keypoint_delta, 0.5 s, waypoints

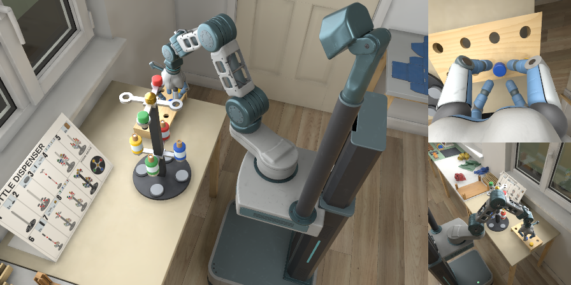R -159 1180 1182, -11 99 5, 94 9 33, 47, tips 0 -33 157, 33 0 158, 0 33 158, -33 0 157. Base. Camera 1281, 2 78 62, 100 -2 0

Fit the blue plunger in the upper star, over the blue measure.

R499514499506501503493500499t500506500i493500500m500494500r506500500 B500500500
